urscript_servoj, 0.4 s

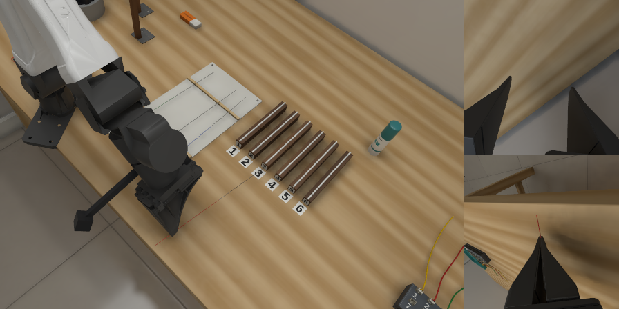R joints -34 0 138 7 85 -86, 352 -526 824, 53 -24 -81, -64 51 -57, 0. L joints 12 2 100 76 89 9, 298 243 928, 2 -1 -100, 5 100 -1, 75. Camera 420 -712 1399, 2 53 -85, 98 15 11
servoj([-0.5848, -0.0047, 2.4111, 0.1195, 1.4775, -1.5011]) # right
rq_move(255) # right
servoj([0.2014, 0.0436, 1.7489, 1.3306, 1.5606, 0.1549]) # left
rq_move(0) # left

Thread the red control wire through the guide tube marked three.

servoj([-0.5804, -0.0047, 2.4110, 0.1195, 1.4705, -1.5022]) # right
